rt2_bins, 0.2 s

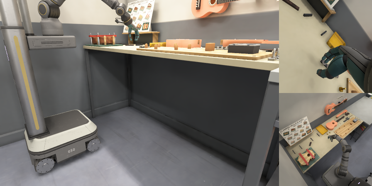R 535 -282 861, 0 0 -100, 100 0 0, 31, tips 13 18 104, 20 62 105, 5 62 106. Base. Camera -230 -1298 877, 59 74 -32, 78 -63 -1

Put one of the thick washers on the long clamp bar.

0 127 128 129 128 128 128 157 128 128 128 128 128 128 128 128 128 141 122 128
